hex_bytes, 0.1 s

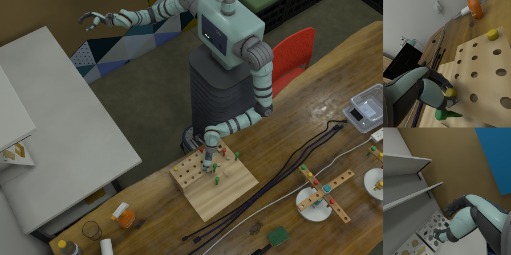R -551 1230 1284, -80 23 -55, -59 -15 80, 42, tips 13 12 104, 18 67 105, 3 67 105. L 31 1711 750, 0 100 0, 16 0 99, 17, tips 13 -26 104, 18 -55 105, 3 -55 105. Base. Camera 1809, -2 87 50, 100 3 0

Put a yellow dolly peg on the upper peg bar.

800800800800800800795800800800800800800800800800800800800800800800FCC7FF7C97F17FC8257F48008127F3800800800
